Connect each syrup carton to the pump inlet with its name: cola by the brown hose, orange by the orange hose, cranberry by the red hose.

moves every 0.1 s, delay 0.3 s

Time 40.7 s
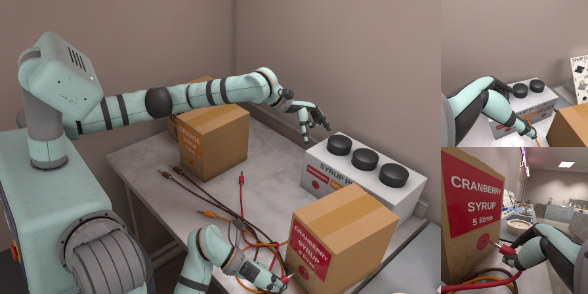C537 R536697372565573519551476418006t515526604i514551606m505538553e465708326 L564640446543573448423499436054t513506605i513416605m505463562e457629469

hold
R499498500500500500500
hold
hold
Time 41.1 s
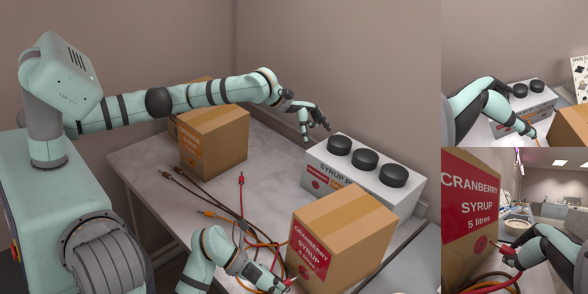C537 R537697371567572518548477415006t515526604i514551606m505538553e463708328 L564640446543573448423499436054t513506605i513416605m505463562e457629469

hold
hold
R498499500
hold
hold
Rt498511497
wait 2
R499498501498499503500
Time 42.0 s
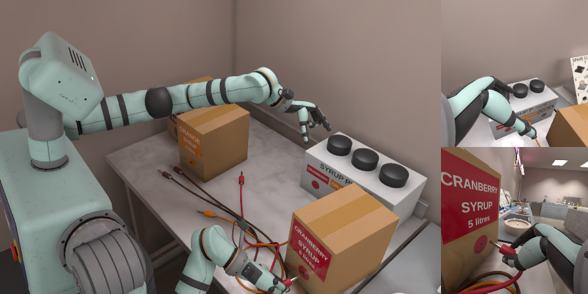C537 R537697371567572518548477415006t515526604i514551606m505538553e463709328 L564640446543573448423499436054t513506605i513416605m505463562e457629469

R500498502496498506500
R500498503496497507500
R500498502496497507500
R500498501497498506500
